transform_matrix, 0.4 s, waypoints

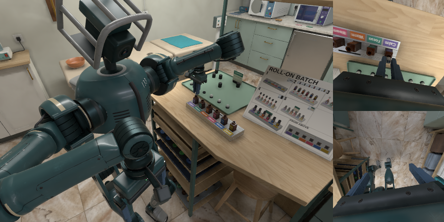R 366 -199 232, 0 0 -100, 0 -100 0, 110. L 90 481 113, 0 0 -100, -95 32 0, 14. Base. Camera 580 -348 685, -53 60 -60, 77 64 -4
right matrix: 1.000 0.000 0.000 0.366 0.000 -1.000 0.001 -0.199 0.000 -0.001 -1.000 0.232; gripper: 0.110
left matrix: -0.319 -0.948 0.001 0.090 -0.948 0.319 -0.004 0.481 0.003 -0.003 -1.000 0.113; gripper: 0.014
base: 0.000 0.000 0.000

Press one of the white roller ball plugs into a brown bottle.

right matrix: 1.000 0.000 -0.001 0.366 0.000 -1.000 0.000 -0.199 -0.001 0.000 -1.000 0.232
left matrix: -0.319 -0.948 0.001 0.089 -0.948 0.319 -0.003 0.481 0.002 -0.002 -1.000 0.104; gripper: 0.000
